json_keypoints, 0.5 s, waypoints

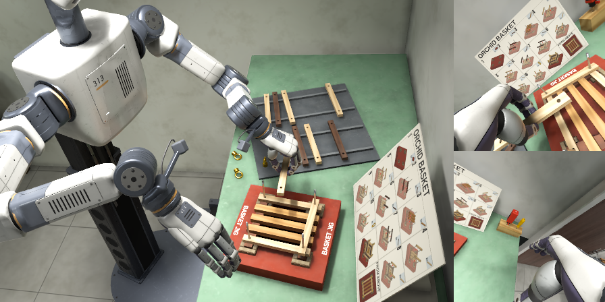R 600 -301 429, 0 0 -100, 100 0 0, 96, tips 15 -12 123, 21 106 124, 4 106 125, -13 107 122, -28 104 102. L 544 143 188, 0 0 -100, -96 -27 0, 14, tips 15 -32 124, 23 -61 125, 6 -61 125, -10 -42 56, -22 -41 51. Base. Camera 968 -679 1198, -43 57 -70, 86 49 -12
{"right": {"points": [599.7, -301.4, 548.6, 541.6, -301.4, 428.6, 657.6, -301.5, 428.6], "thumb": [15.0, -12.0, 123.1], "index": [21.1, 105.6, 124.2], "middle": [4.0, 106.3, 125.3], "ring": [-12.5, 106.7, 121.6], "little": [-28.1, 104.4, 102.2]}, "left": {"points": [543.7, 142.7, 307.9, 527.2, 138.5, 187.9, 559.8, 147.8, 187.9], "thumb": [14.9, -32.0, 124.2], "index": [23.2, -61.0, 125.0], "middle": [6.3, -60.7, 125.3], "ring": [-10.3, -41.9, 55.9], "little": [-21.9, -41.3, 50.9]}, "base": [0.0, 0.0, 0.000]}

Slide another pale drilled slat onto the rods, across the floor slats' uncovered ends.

{"right": {"points": [599.6, -301.6, 548.4, 541.5, -301.5, 428.4, 657.5, -301.6, 428.4]}, "left": {"points": [510.9, 25.0, 301.1, 500.1, 23.6, 181.1, 519.7, 27.4, 181.0], "thumb": [15.9, -53.0, 117.2], "index": [21.7, -51.0, 121.5], "middle": [5.7, -50.1, 120.8], "ring": [-10.6, -42.2, 55.8], "little": [-21.4, -41.3, 50.7]}, "base": [0.0, 0.1, 0.000]}
